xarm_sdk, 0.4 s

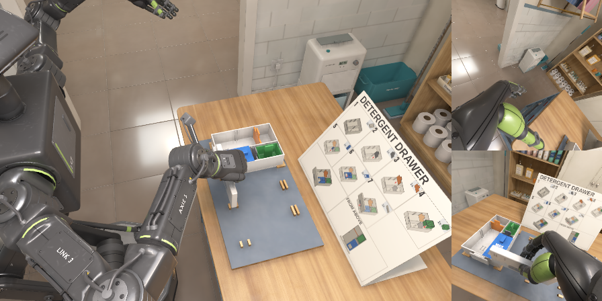R 483 -127 160, 0 37 -93, 100 0 0, 10, tips 15 33 124, 23 58 125, 7 59 125, -10 41 56, -22 41 51. L 430 431 308, 62 -59 -52, -43 -80 40, 96, tips 15 12 123, 21 -106 124, 4 -106 125, -13 -107 122, -28 -104 102. Base. Camera 348 -645 892, 16 61 -78, 97 -25 0
right.set_servo_cartesian([483.1, -127.5, 159.8, -179.7, -21.9, 90.0])
right.set_gripper_position(90)
right.move_thumb(15.1, 33.3, 124.0)
right.move_index(23.4, 58.4, 125.0)
right.move_middle(6.7, 58.5, 124.7)
right.move_ring(-10.2, 41.3, 56.3)
right.move_little(-21.7, 41.3, 51.3)
left.set_servo_cartesian([430.3, 430.7, 307.9, 142.1, -48.8, 2.0])
left.set_gripper_position(850)
left.move_thumb(15.1, 12.0, 123.1)
left.move_index(21.1, -105.7, 124.2)
left.move_middle(4.0, -106.2, 125.3)
left.move_ring(-12.5, -106.9, 121.6)
left.move_little(-28.1, -104.4, 102.2)
base.move(0.0, 0.0, 0.0)

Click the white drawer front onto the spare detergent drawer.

right.set_servo_cartesian([471.3, -35.4, 159.2, -179.7, -22.1, 90.0])
right.set_gripper_position(0)
right.move_thumb(16.8, 49.3, 118.7)
right.move_index(22.6, 51.1, 122.5)
right.move_middle(6.0, 50.9, 121.3)
right.move_ring(-10.3, 42.4, 55.7)
right.move_little(-21.3, 41.3, 50.9)
left.set_servo_cartesian([430.1, 430.7, 307.8, 142.2, -48.9, 1.9])
base.move(0.0, -0.1, 0.0)
